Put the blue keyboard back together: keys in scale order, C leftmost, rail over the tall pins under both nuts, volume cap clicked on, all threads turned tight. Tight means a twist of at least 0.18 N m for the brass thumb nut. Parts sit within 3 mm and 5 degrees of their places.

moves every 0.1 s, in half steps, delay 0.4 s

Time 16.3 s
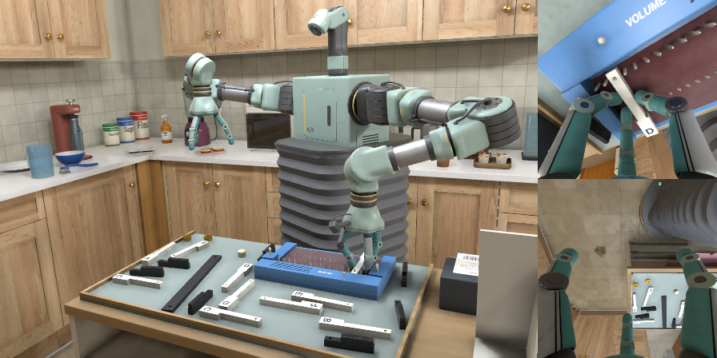C514 R447557629500600500555500417142t500418647i571541647m429541647e435516696 L551615506499600502410499544021t500522647i514491646m486491646e616532493

L502496501m496498501
hold
Lm496498501
L502498501
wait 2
Lm499500501
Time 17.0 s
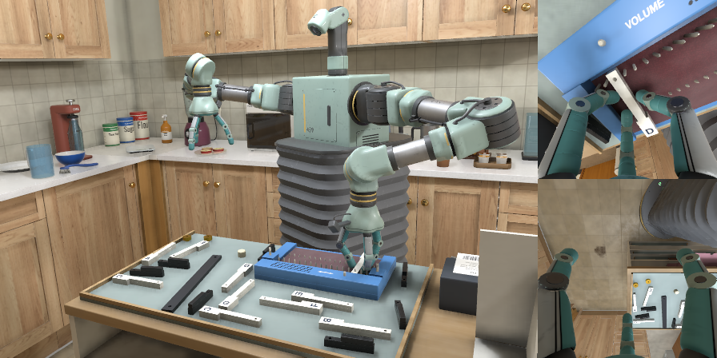C514 R447557629500600500555500417142t500418647i571541647m429541647e435516696 L551615506500600502410499544028t500523647i518489646m482488646e616532493

Lm500501501
L501498504
hold
Lm501502500
L501496504
Lm501502499
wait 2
L497466497500494500500t500501500i501500500m499500500
L490438486500484500500m499499500
L471426460500452500500
L453436436500418498500i501500500
L443458420500392498500t500499499m499500500
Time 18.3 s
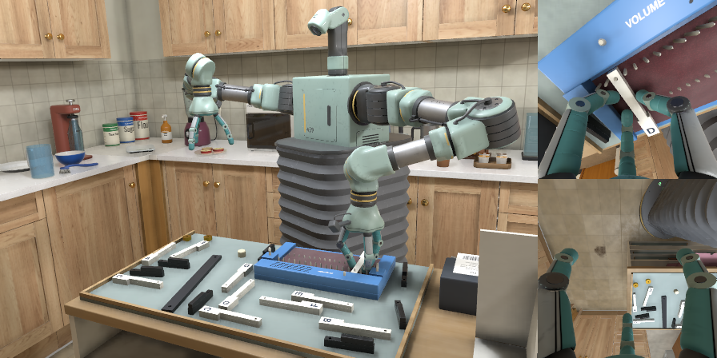C514 R447557629500600500555500417142t500418647i571541647m429541647e435516696 L551615506500600502410499544027t500523647i518489646m482489646e616532493

L440476416500382498500e443494477
L443490420500380498500t500499500e439496480
L443498422498380499500i501500500e437496481
L443506420498378499500
L444518419498382499500
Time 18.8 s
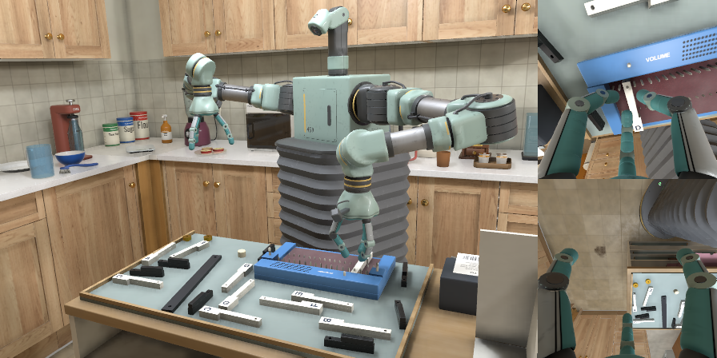C514 R447557629500600500555500417142t500418647i571541647m429541647e435516696 L545604497499600502400499508029t500524647i519489646m481488646e614530492

L454538433498402499500
L468554454498428499500
L484546477498458499500
L494526491
hold
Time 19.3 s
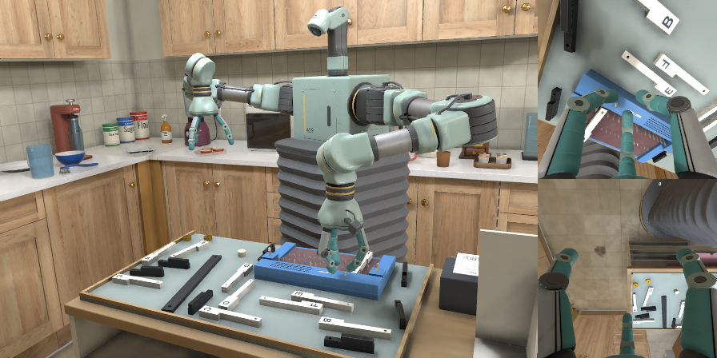C514 R447557629500600500555500417142t500418647i571541647m429541647e435516696 L533604480500600501428501430029t500523647i520489646m480489646e602530488

hold
hold
hold
L500508502
L500520502
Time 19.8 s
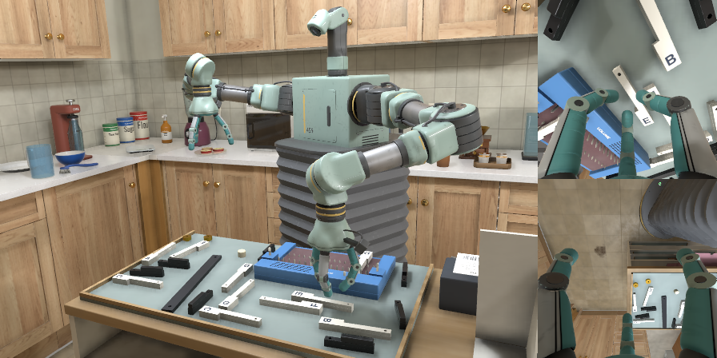C514 R447557629500600500555500417142t500418647i571541647m429541647e435516696 L528612474500600500455501411029t500523647i520489646m480489646e595534487

L500530502
L502532501
L502528501
L500522502
hold
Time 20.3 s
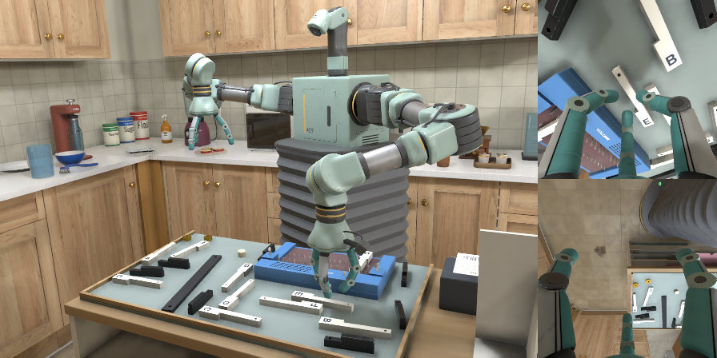C514 R447557629500600500555500417142t500418647i571541647m429541647e435516696 L528613474500600500455500411029t500523647i520489646m480489646e595534487

L500504502499500502500
hold
Lt500496500i497501500m503502500
Lt500495500i497502500m504502500
Lt500495500i497502500m504502500
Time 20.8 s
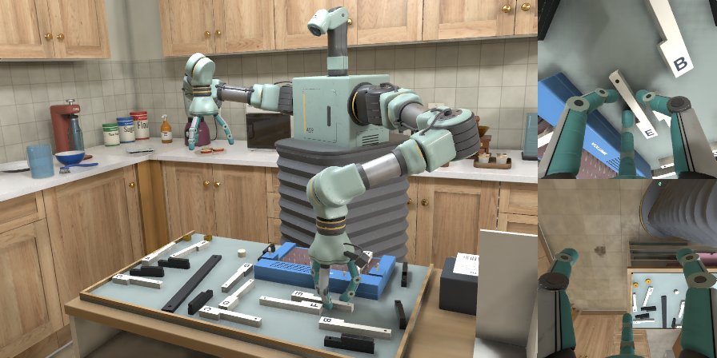C514 R447557629500600500555500417142t500418647i571541647m429541647e435516696 L528619474500600500455500411029t500523647i520489646m480489646e594537487

Li496502500m504502500
Lt500497499i498501499m503502499
Lt500496498i495503498m504503498
hold
Lt500495498i496503498m505503498
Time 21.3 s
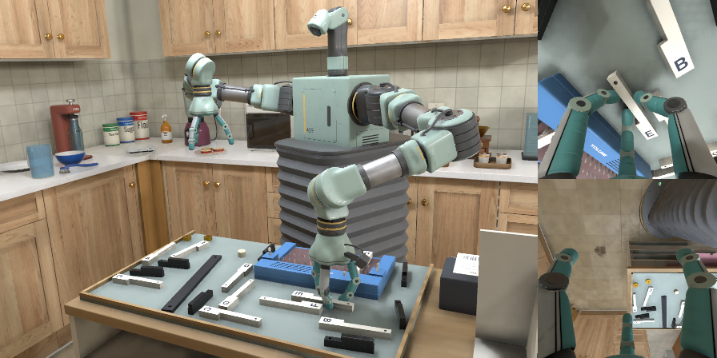C514 R447557629500600500555500417142t500418647i571541647m429541647e435516696 L528620474499600500455499411023t500519647i518490646m483490646e594537487

Lt500495498i497503499m504503498
hold
Lm502503499
hold
hold
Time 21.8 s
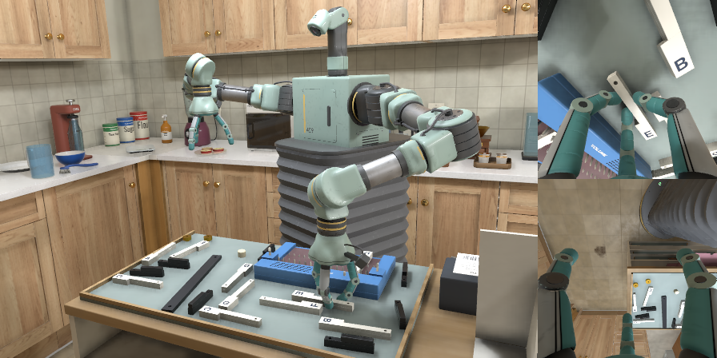C514 R447557629500600500555500417142t500418647i571541647m429541647e435516696 L528620474499600500455499411018t500517646i514491646m486491646e594537487

hold
hold
hold
hold
hold
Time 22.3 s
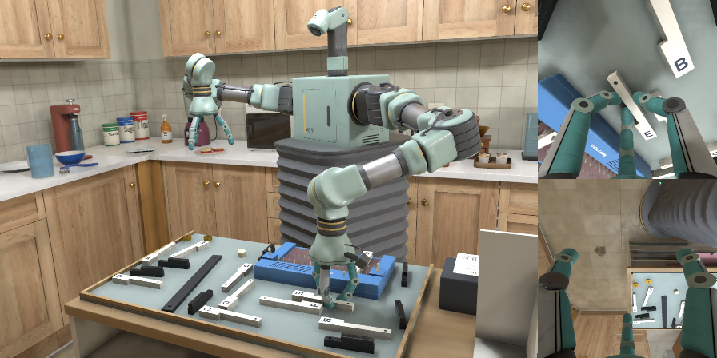C514 R447557629500600500555500417142t500418647i571541647m429541647e435516696 L528620474499600500455499411017t500517646i514491646m486491646e594537487

L501482504
L501466506500502500500
L506436515500520500500t500495498i499504499m501504499
L513414528500544500500
L522416548502572500500
L529432567502592500500
L534458578502604500500
L535476582502610500500
L535488582504612499500
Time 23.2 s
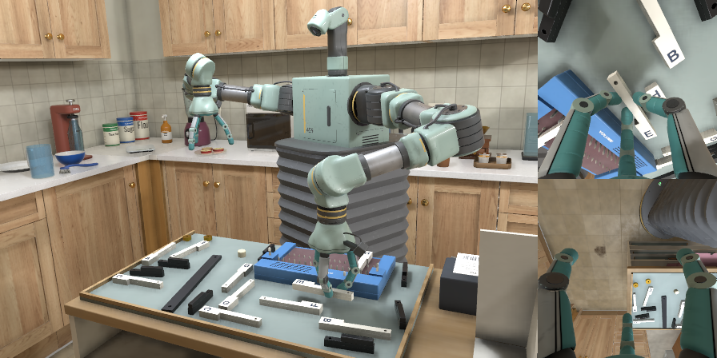C514 R447557629500600500555500417142t500418647i571541647m429541647e435516696 L529612475499600500447500415017t500517646i514491646m486491646e597534487

L538496583504612499500
L539502587504612501500
L541508591502608501500e522496505
L537520581502588501500
L529530565502562501500
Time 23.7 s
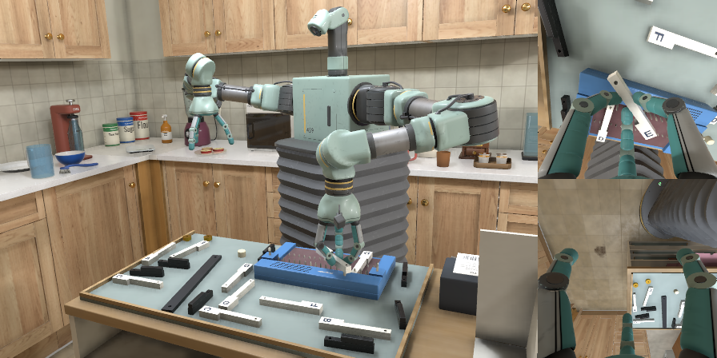C514 R447557629500600500555500417142t500418647i571541647m429541647e435516696 L535603490500600501405500470017t500517646i514492646m486492646e604530489

L519528541502534501500
hold
hold
Li497502498m504503498
hold
